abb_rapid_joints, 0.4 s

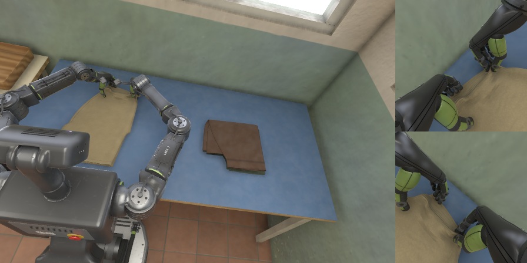R joints 89 20 -91 64 -108 51 -141, 670 -51 24, 1 14 -99, 97 24 5, 3, tips 16 33 125, 21 50 126, 8 52 127, -12 47 122, -28 49 109. L joints 84 22 -80 63 74 -55 23, 666 71 24, -2 -13 -99, -93 37 -3, 66, tips 15 -5 124, 21 -88 125, 4 -86 125, -13 -86 122, -28 -87 110. Torso joints 269. Base. Camera -197 -277 983, 58 -11 -81, 6 -98 18
T_ROB_R: MoveAbsJ [88.9,20.0,-91.1,64.4,-107.6,51.0,-140.6], vmax, fine, tool0;
T_ROB_R: g_MoveTo 2.8;
T_ROB_R: Set_thumb [16.3,33.2,124.6];
T_ROB_R: Set_index [21.4,50.1,125.6];
T_ROB_R: Set_middle [7.8,52.0,126.5];
T_ROB_R: Set_ring [-12.5,47.3,121.5];
T_ROB_R: Set_little [-28.0,49.1,109.3];
T_ROB_L: MoveAbsJ [83.7,22.4,-80.4,63.3,74.4,-54.7,22.7], vmax, fine, tool0;
T_ROB_L: g_MoveTo 66.3;
T_ROB_L: Set_thumb [15.4,-5.4,124.0];
T_ROB_L: Set_index [20.9,-87.5,125.1];
T_ROB_L: Set_middle [3.9,-85.9,124.8];
T_ROB_L: Set_ring [-13.0,-85.6,122.0];
T_ROB_L: Set_little [-28.1,-86.7,110.1];
Set_torso [268.8];
Set_base [0.0,0.0,0.0];

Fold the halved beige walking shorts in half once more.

T_ROB_R: MoveAbsJ [88.8,20.0,-91.1,64.3,-107.6,50.9,-140.7], vmax, fine, tool0;
T_ROB_R: g_MoveTo 0.5;
T_ROB_R: Set_thumb [20.7,76.5,101.5];
T_ROB_R: Set_index [17.9,25.5,113.2];
T_ROB_R: Set_middle [4.8,37.5,118.9];
T_ROB_R: Set_ring [-12.3,47.6,121.2];
T_ROB_R: Set_little [-27.8,49.8,109.3];
T_ROB_L: MoveAbsJ [83.8,21.7,-80.2,61.7,74.8,-54.7,21.9], vmax, fine, tool0;
T_ROB_L: g_MoveTo 66.6;
T_ROB_L: Set_thumb [14.5,-6.2,124.5];
T_ROB_L: Set_index [21.2,-86.9,125.2];
T_ROB_L: Set_middle [3.9,-87.7,125.1];
T_ROB_L: Set_ring [-12.4,-87.5,121.2];
T_ROB_L: Set_little [-27.8,-90.1,108.5];
Set_base [0.0,0.2,0.0];
